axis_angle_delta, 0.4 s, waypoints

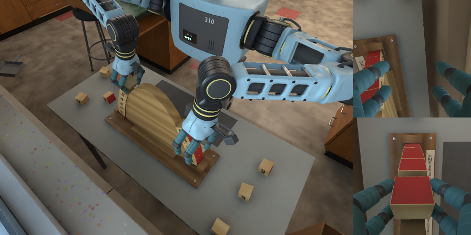R 391 -118 1016, 0 -18 -98, -100 0 0, 40, tips 18 -28 131, 19 28 131, -19 28 131, -19 -28 131. L 480 227 1041, 20 -4 -98, 97 -14 20, 56, tips 18 36 131, 19 -36 131, -19 -36 131, -19 36 131. Base. Camera 715 360 1520, -48 -38 -79, -61 79 -1

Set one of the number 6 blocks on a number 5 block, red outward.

right position: 0.0 0.0 0.1; gripper: 2.5; thumb: 0.0 0.8 -0.2; index: 0.0 -1.3 -0.3; middle: 0.0 -1.3 -0.3; ring: 0.0 1.3 -0.3
left position: 1.6 6.4 -7.7; rotation: -0.20 -0.04 0.98 38.6; gripper: 5.6; thumb: 0.0 0.0 0.0; index: 0.0 0.0 0.0; middle: 0.0 0.0 0.0; ring: 0.0 0.1 0.0
base: 0.0 0.0 0.0
